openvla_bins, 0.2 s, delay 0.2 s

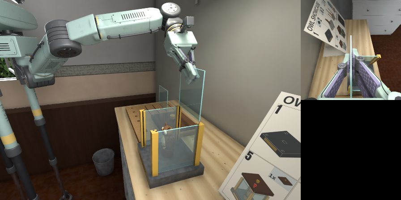R 117 -70 420, 21 88 -42, -96 11 -25, 2. Base. Camera 378, -1 -94 -35

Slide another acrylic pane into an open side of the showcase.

128 132 129 128 128 128 0 128 128 128
